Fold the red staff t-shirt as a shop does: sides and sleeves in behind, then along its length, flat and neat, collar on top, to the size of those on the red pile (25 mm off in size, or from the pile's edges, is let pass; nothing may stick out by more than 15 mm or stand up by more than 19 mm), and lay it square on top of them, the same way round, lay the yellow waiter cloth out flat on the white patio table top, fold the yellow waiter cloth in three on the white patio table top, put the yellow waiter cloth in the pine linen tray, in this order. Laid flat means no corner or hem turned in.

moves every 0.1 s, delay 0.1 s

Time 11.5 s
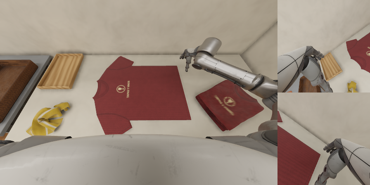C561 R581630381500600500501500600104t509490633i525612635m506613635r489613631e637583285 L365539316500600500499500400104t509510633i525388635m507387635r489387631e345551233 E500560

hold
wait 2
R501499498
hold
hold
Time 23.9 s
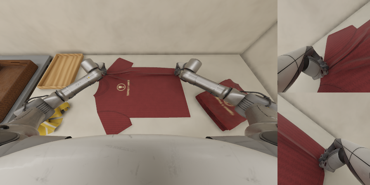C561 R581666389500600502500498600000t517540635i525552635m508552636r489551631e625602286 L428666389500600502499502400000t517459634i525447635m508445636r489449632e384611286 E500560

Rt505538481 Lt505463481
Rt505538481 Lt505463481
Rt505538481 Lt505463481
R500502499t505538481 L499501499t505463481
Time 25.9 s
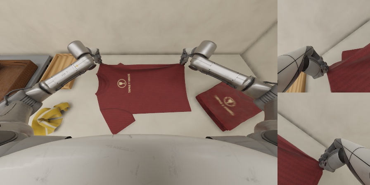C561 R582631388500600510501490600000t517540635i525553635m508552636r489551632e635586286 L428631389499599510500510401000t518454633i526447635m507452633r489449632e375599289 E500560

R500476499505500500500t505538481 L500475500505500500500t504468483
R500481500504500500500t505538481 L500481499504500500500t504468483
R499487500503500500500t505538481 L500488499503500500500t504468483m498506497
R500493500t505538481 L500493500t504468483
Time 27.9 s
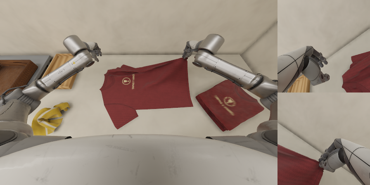C561 R581621389500599517501483599000t517540635i525553635m508552636r489551632e636584285 L430625391500599514500514401044t513481633i528419637m506422636r489420632e376599290 E500560

Rt505538481 L506520504497500500500i498498500
Rt505538481 L507519504497500500500t500500501
Rt505538481 L506519504497500500500t500499500e510504507
Rt505538481 L506520505498500500500t500498500i499501499e510504507
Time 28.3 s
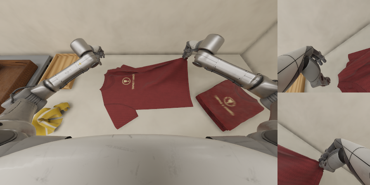C561 R581621389500599517501483599000t517540635i525553635m508552636r489551632e636584285 L433634393500600509500509400051t513484634i526416636m506416635r489416632e380601293 E500560

Rt505538481 L506519505498500499500
Rt505538481 L505519504498500500500
Rt505538481 L505520504498500500500
Rt505538481 L505520504
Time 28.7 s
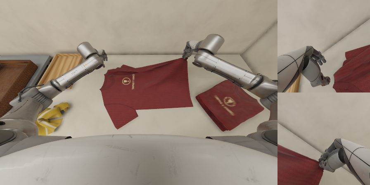C561 R581621389500599517501483599000t517540635i525553635m508552636r489551632e636584285 L435643395500600505500505400049t513482634i525417635m506416635r489416632e385604295 E500560

Rt505538481 L506520504499500500500
Rt505538481 L505520504499500500500
Rt505538481 L504518504499500500500
Rt505538481 L503516503499500500500
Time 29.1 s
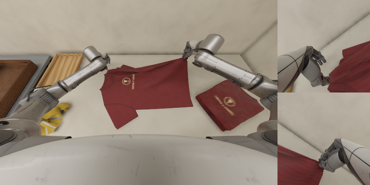C561 R581621389500599517501483599000t517540635i525553635m508552636r489551632e636584285 L438652398500600503499503400049t513482634i525417635m506416635r489416632e389607296 E500560

Rt505538481 L503511502
Rt505538481 L502507501
Rt505538481
Rt505538481
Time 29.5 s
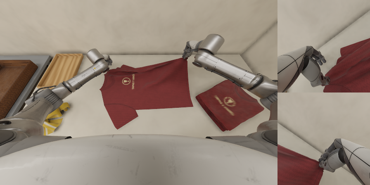C561 R581621389500599517501483599000t517540635i525553635m508552636r489551632e636584285 L439657399500600502499502400049t513482634i525417635m506416635r489416632e391609296 E500560

Rt505538481
Rt505538481
Rt505538481 L500500499
Rt505538481 L501507500
Rt505538481 L502516502
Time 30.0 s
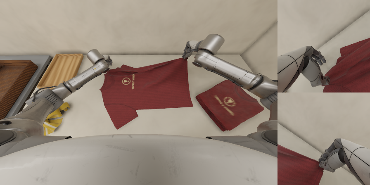C561 R581621389500599517501483599000t517540635i525553635m508552636r489551632e636584285 L439658399500600502499502400049t513482634i525417635m506416635r489416632e392609296 E500560

Rt505538481 L502519502
Rt505538481 L501518501500500500500
Rt505538481 L500512500
Rt505538481 L500506499
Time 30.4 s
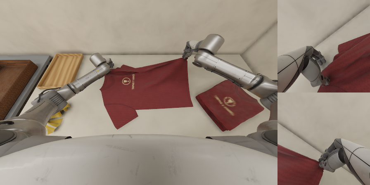C561 R581621389500599517501483599000t517540635i525553635m508552636r489551632e636584285 L440666400500600502499502400050t513482634i525417635m506416635r489416632e395612296 E500560

Rt505538481 L500503499
Rt505538481
Rt505538481
Rt505538481
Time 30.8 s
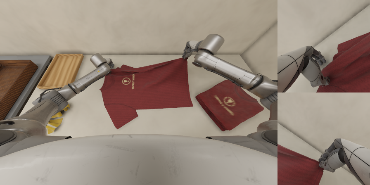C561 R581621389500599517501483599000t517540635i525553635m508552636r489551632e636584286 L440666401500600502499502400050t513483634i525417635m506416635r489416632e396612297 E500560

Rt505538481 Lt500499501
Rt505538481
Rt505538481
Rt505538481
Rt505538481
Rt505538481
Rt505538481 Lt500498500m500501500r500501500
Rt505538481 Lt501495500i500504500m500504500r500505500
Rt505538481 Lm500505500
Rt505538481 L500502498t501495500i500504500m500505500r500506500
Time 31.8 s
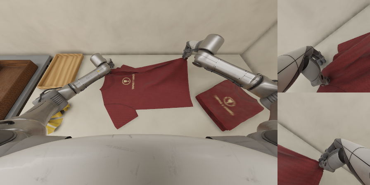C561 R581621389500599517501483599000t517540635i525553635m508552636r489551632e636584286 L440666401500600501499501400047t513482634i525419635m506419635r489419632e396612297 E500560

Rt505538481 Lt501494500i500504500m500505500r500506500
Rt505538481 Li500504500m500505500r500506500
Rt505538481 Lt501494499i500504500m500505500r500506500
Rt505538481 Lt501494499i500504500m501505500r500506500
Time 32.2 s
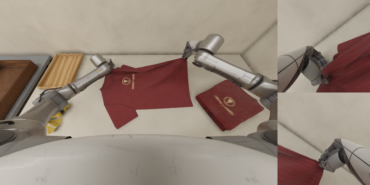C561 R581621389500599517501483599000t517540635i525553635m508552636r489551632e636584286 L440666401500600502499502400039t514479635i525424635m506425635r489426632e396612297 E500560

Rt505538481 Lt501494500i500504500m501505500r500506500
Rt505538481 Li500504500m500505500r500506500
Rt505538481 Lt501495500i500504500m500505500r500506500
Rt505538481 Lt501494500i500504500m500505500r500506500
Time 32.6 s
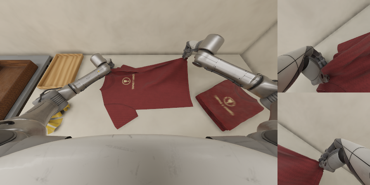C561 R581621389500599517501483599000t517540635i525553635m508552636r489551632e636584286 L440666401500600502499502400029t514476635i525429635m507431635r489433632e396612297 E500560

Rt505538481 Lt501493500i500504500m500505500r500506500
Rt505538481 Li500504500m500505500r500506500
Rt505538481 Lt501493500i500504500m500505500r500506500
Rt505538481 Lt501493500i500504500m500505500r500506499
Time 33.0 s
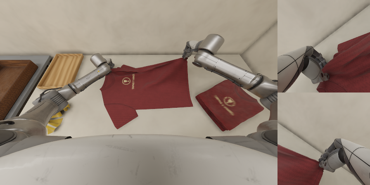C561 R581621389500599517501483599000t517540635i525553635m508552636r489551632e636584286 L440666401500600502499502400019t515471635i525433635m507438635r489441632e395612297 E500560

Rt505538481 Lt501492499i500504500m500505500r500506499
Rt505538481 L498502499t501492499i500505500m500505500r500505500
Rt505538481 Lt501497499i500505500m500506500
Rt505538481 Li500505500m500506500
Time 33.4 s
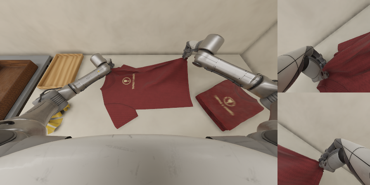C561 R581621389500599517501483599000t517540635i525553635m508552636r489551632e636584286 L440666400500600502499502400009t516466635i525438636m507443636r489448632e395612297 E500560

Rt505538481 Li500506500
Rt505538481 Li500506500m500504499
Rt505538481 L499502499i500506499
Rt505538481 Lt501495500i499503499
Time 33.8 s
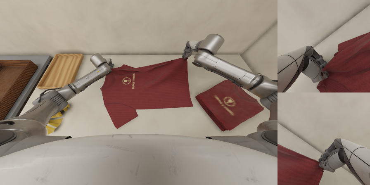C561 R581621389500599517501483599000t517540635i525553635m508552636r489551632e636584285 L440666401500600502499502400005t516467634i525444636m507447636r489449632e395612297 E500560

Rt505538481 Lt501487497i498506497m499505498
Rt505538481 L499503498t502480494i497509496m499507497
Rt505538481 Lt502477492i498511495m499508495
Rt505538481 Lt502478493i498510496m499508496
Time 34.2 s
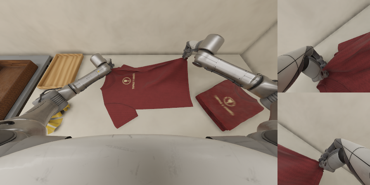C561 R581621389500599517501483599000t517540635i525553635m508552636r489551632e636584285 L440666401500600502499502400001t516464634i524447635m507447636r489449632e395612297 E500560

Rt505538481 Lt502479493
Rt505538481 Lt502479493m499508496
Rt505538481 Lt502479493
Rt505538481 Lt502479493i498510496
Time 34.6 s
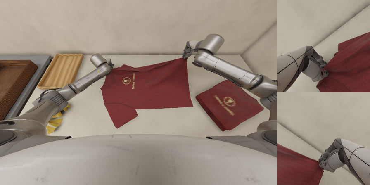C561 R581621389500599517501483599000t517540635i525553635m508552636r489551632e636584286 L440666401500600502499502400001t516464634i524447635m507447636r489449632e395612297 E500560

Rt505538481 Lt502479493
Rt505538481 Lt502478493
Rt505538481 Lt502478493i497510496
Rt505538481 Lt502478493
